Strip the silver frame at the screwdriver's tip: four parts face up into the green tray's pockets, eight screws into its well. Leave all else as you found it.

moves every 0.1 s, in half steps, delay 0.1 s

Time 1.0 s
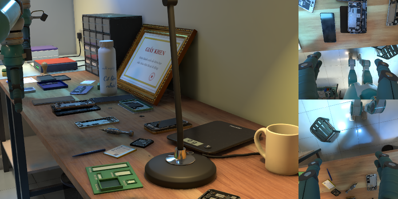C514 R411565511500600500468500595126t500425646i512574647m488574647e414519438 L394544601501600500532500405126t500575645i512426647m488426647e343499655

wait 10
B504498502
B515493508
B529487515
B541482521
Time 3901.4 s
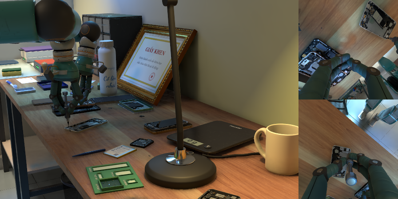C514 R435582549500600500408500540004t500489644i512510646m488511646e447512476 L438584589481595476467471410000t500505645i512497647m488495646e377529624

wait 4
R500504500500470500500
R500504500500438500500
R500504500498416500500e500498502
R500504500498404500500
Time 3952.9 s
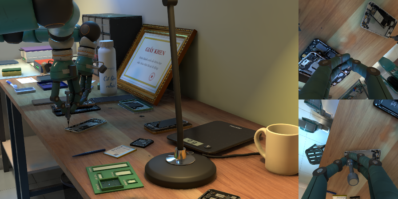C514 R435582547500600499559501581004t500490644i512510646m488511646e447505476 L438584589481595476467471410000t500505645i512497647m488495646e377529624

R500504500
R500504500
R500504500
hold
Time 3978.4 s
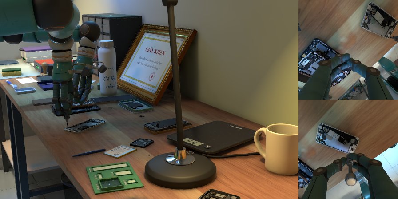C514 R435582547500600500481500402004t500489644i512510646m488511646e447506476 L438584589481595476467471410000t500505645i512497647m488495646e377529624

hold
R500504500
R500502500
R502500500
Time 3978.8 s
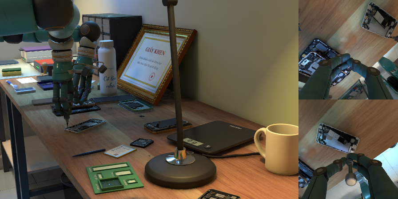C514 R434582547500600500481500402004t500489644i512510646m488511646e447506476 L438584589481595476467471410000t500505645i512497647m488495646e377529624

R502498500
R500496500
R500492500
R500490500
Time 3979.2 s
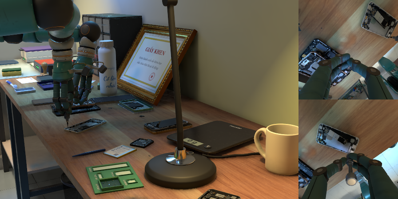C514 R435582547500600500481500402004t500489644i512510646m488511646e447506476 L438584589481595476467471410000t500505645i512497647m488495646e377529624

R500490500500506500500
R500492500500542500500
R500496500500580500500e500492498
R502500500500598500500
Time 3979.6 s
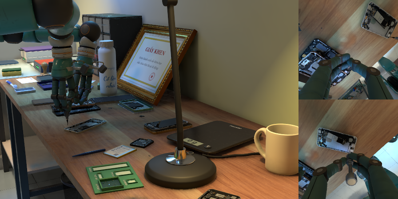C514 R435580547500600500453500412004t500489644i512510646m488511646e447505476 L438584589481595476467471410000t500505645i512497647m488495646e377529624

R502500498500602500500
R502500498500602500500e500496498
R500500498500602500500
R500500498500604500500
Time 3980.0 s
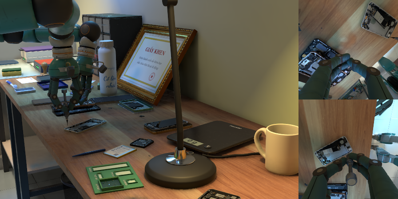C514 R435580547500600499405500468004t500489644i512510646m488511646e447504475 L438584589481595476467471410000t500505645i512497647m488495646e377529624

R500500498500602500500e499490496
R502500498500602500500
R500498498500602500500
R498500498500604500500
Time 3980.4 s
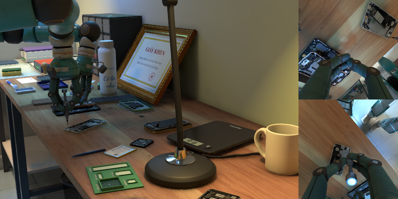C514 R435580546500600499405500533004t500489644i512510646m488511646e447503475 L438584589481595476467471410000t500505645i512497647m488495646e377529624

R498500498500602498500e498490502
R498500500500602500500
R498500500502604500500
R498500500502604500500
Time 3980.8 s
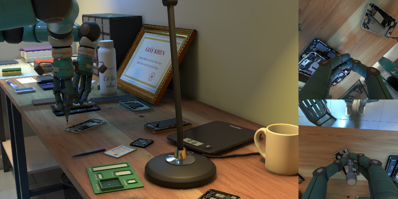C514 R434580546500600500462500593004t500489644i512510646m488511646e446502475 L438584589481595476467471410000t500505645i512497647m488495646e377529624

R500500500500596500500e498490502
R500500500500560500500
R500500500500522500500
hold
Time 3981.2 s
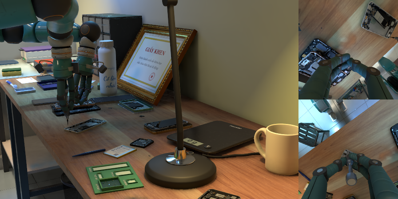C514 R434580546500600500507500600004t500489644i512510646m488511646e446501475 L438584589481595476467471410000t500505645i512497647m488495646e377529624

R500500500
R500498500500508500500
R498498500500544500500
R498500500500582500500
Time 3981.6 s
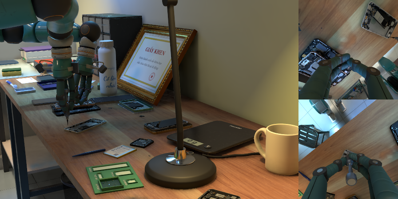C514 R434580546500600500521500598004t500489644i512510646m488511646e446501475 L438584589481595476467471410000t500505645i512497647m488495646e377529624

R498500502500602500500
R498500502500606500500e498490502
R498500502500606500500
R498500502500606498500
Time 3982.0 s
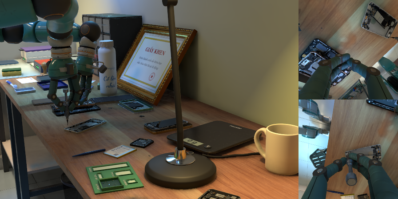C514 R434580547499600500583501556004t500489644i512510646m488511646e446500476 L438584589481595476467471410000t500505645i512497647m488495646e377529624

R500500502500606500500e498490502
R500500502502606500500
R500500502502608500500
R502498502500608500500
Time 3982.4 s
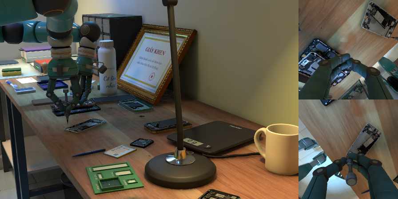C514 R434580547500600500598500481004t500489644i512510646m488511646e446498477 L438584589481595476467471410000t500505645i512497647m488495646e377529624

R502500502500606500500e497488507
R500500502500600500500
R500504502500562500500
R500508500500524500500
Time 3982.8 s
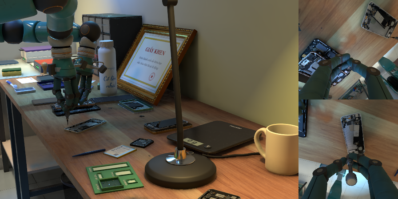C514 R434580547500600500568500427004t500489644i512510646m488511646e445497478 L438584589481595476467471410000t500505645i512497647m488495646e377529624

R500510500
R500508500
R500508500
hold
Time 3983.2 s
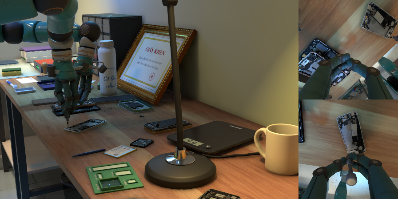C514 R434582547500600500565500424004t500489644i512510646m488511646e445498478 L438584589481595476467471410000t500505645i512497647m488495646e377529624

R500504500
R500504500
hold
hold
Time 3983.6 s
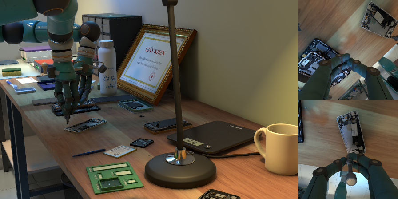C514 R434583547500600500565500424004t500489644i512510646m488511646e445498478 L438584589481595476467471410000t500505645i512497647m488495646e377529624

hold
hold
R500500498
R500496498
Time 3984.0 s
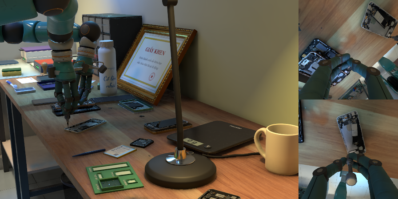C514 R434583547500600500565500424004t500489644i512510646m488511646e445498478 L438584589481595476467471410000t500505645i512497647m488495646e377529624

R500496500
hold
R500500500
R500502500
R500504500
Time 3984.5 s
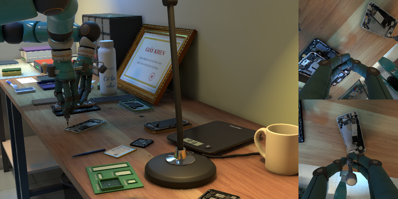C514 R434582547500600500565500424004t500489644i512510646m488511646e445498478 L438584589481595476467471410000t500505645i512497647m488495646e377529624

R500504500
R500504500
hold
R500504498
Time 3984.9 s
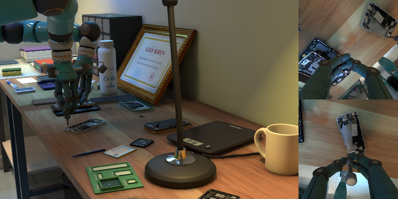C514 R434583547500600500565500424004t500489644i512510646m488511646e446498478 L438584589481595476467471410000t500505645i512497647m488495646e377529624

hold
hold
R500504500
hold
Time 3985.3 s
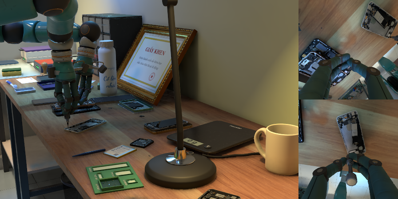C514 R434583547500600500565500424004t500489644i512510646m488511646e446498478 L438584589481595476467471410000t500505645i512497647m488495646e377529624

hold
hold
hold
hold
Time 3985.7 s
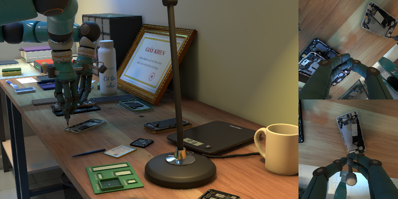C514 R434583547500600500565500424004t500489644i512510646m488511646e446498478 L438584589481595476467471410000t500505645i512497647m488495646e377529624

hold
hold
hold
hold
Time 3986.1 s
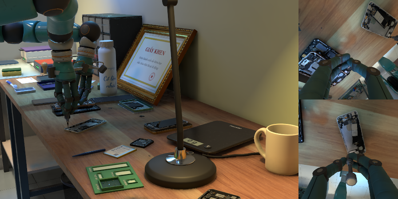C514 R434583547500600500565500424004t500489644i512510646m488511646e446498478 L438584589481595476467471410000t500505645i512497647m488495646e377529624

hold
R500500498
R500496498
R500496500
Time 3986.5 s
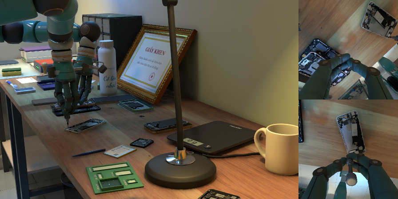C514 R434582547500600500565500424004t500489644i512510646m488511646e446498478 L438584589481595476467471410000t500505645i512497647m488495646e377529624

hold
R500500500
R500502500
R500504500
R500504500
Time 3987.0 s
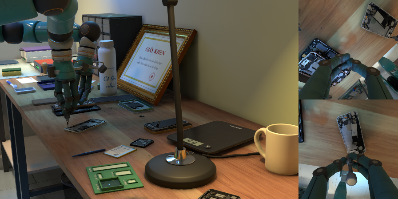C514 R434582547500600500565500424004t500489644i512510646m488511646e446498478 L438584589481595476467471410000t500505645i512497647m488495646e377529624

R500504500
R500506500
hold
hold
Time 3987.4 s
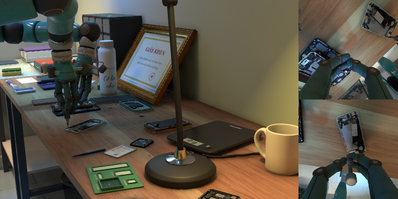C514 R434583547500600500565500424004t500489644i512510646m488511646e446498478 L438584589481595476467471410000t500505645i512497647m488495646e377529624

hold
R500500498
R500494498
hold
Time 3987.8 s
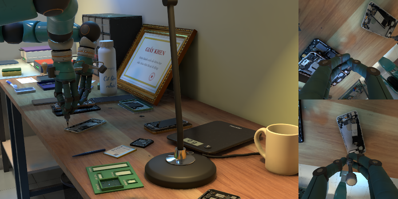C514 R434582547500600500565500424004t500489644i512510646m488511646e446498478 L438584589481595476467471410000t500505645i512497647m488495646e377529624

hold
R500500500
R500502500
R500504500
R500506500
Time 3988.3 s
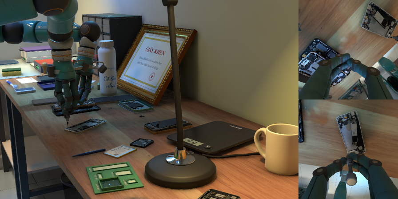C514 R434582547500600500565500424004t500489644i512510646m488511646e446498478 L438584589481595476467471410000t500505645i512497647m488495646e377529624

hold
R500504500
hold
hold
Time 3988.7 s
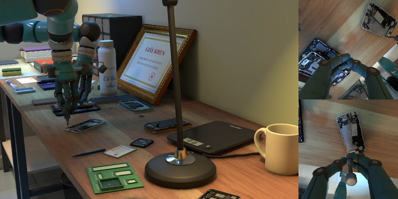C514 R434583547500600500565500424004t500489644i512510646m488511646e446499478 L438584589481595476467471410000t500505645i512497647m488495646e377529624

R500504498500470500500
R500504498500438500500e500502500
R498504498498416500500
R498504498498404500500
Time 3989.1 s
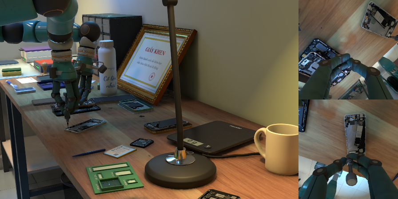C514 R434583547500600500588500453004t500489644i512510646m488511646e446499478 L438584589481595476467471410000t500505645i512497647m488495646e377528624

R499504496500396500500e501504496
R499504496500396500500
R499504496500396500500
R502504498500396500500
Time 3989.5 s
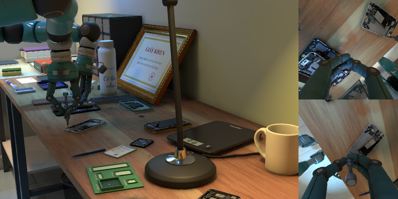C514 R434582547500600500596500527004t500489644i512510646m488511646e446500477 L438584589481595476467471410000t500505645i512497647m488495646e377529624

R501504496498396500500e501504496
R501504496498402500500
R500504498498438500500
R500504500500476500500
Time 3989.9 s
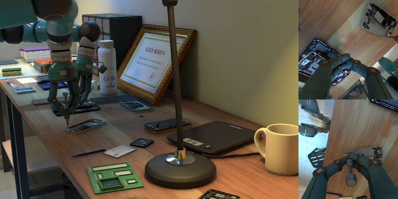C514 R434582546500600500562500579004t500489644i512510646m488511646e446501476 L438584589481595476467471410000t500505645i512497647m488495646e377529624

hold
hold
R502504498498470502500
R502504498498438500500
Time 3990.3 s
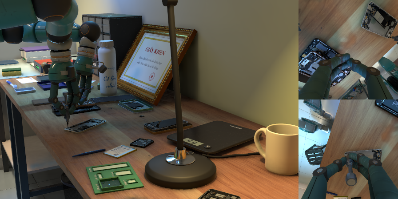C514 R434582546500600500553500585004t500489644i512510646m488511646e446501476 L438584589481595476467471410000t500505645i512497647m488495646e377529624

R502504498500416500500e500502500
R502504498500404500500
R504504497498396500500
R504504497498396500500e501506496
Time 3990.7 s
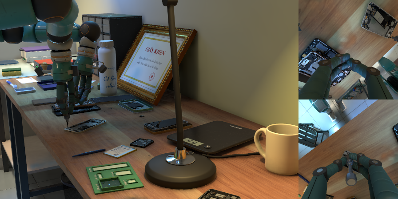C514 R434582546500600500488500599004t500489644i512510646m488511646e446502476 L438584589481595476467471410000t500505645i512497647m488495646e377529624

R504504499498396500500
R504504499500394500500
R502504500500394500500e500504502
R502504500498402500500
